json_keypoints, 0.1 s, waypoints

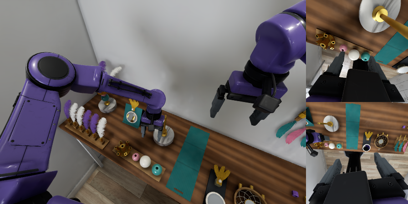R 401 -139 447, 0 0 -100, 0 -100 0, 94. L 444 107 152, -26 1 -96, -5 -100 0, 68. Base. Camera 128 19 740, 66 17 -73, 24 -97 0
{"right": {"points": [401.0, -138.5, 567.1, 401.2, -81.5, 447.1, 401.0, -195.5, 447.1]}, "left": {"points": [475.5, 105.7, 267.8, 441.9, 63.0, 152.1, 446.0, 151.0, 152.0]}, "base": [0.0, 0.0, 0.000]}

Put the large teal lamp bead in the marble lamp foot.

{"right": {"points": [400.0, -138.6, 567.4, 400.2, -81.6, 447.5, 400.0, -195.6, 447.4]}, "left": {"points": [443.8, 92.1, 258.1, 403.3, 60.8, 141.0, 436.4, 142.4, 140.8]}, "base": [0.1, 0.0, -0.001]}
